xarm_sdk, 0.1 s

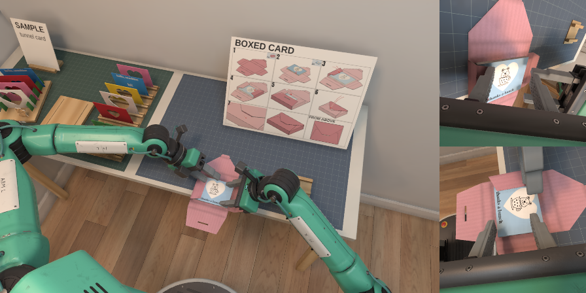R 468 -24 42, 1 70 -71, 100 -1 0, 51. L 505 44 45, 0 -68 -74, 0 -74 68, 54. Base. Camera 141 -153 914, 47 20 -86, 29 -96 -6
right.set_servo_cartesian([467.8, -24.0, 41.6, 179.8, -44.5, 89.7])
right.set_gripper_position(397)
left.set_servo_cartesian([505.1, 44.0, 44.5, 137.4, 0.0, -0.2])
left.set_gripper_position(414)
base.move(0.0, 0.0, 0.0)

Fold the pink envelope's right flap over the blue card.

right.set_servo_cartesian([453.3, -64.5, 40.8, 179.9, -44.5, 89.7])
right.set_gripper_position(88)
left.set_servo_cartesian([505.1, 43.3, 41.3, 137.4, 0.0, -0.2])
base.move(0.3, 0.2, 0.0)
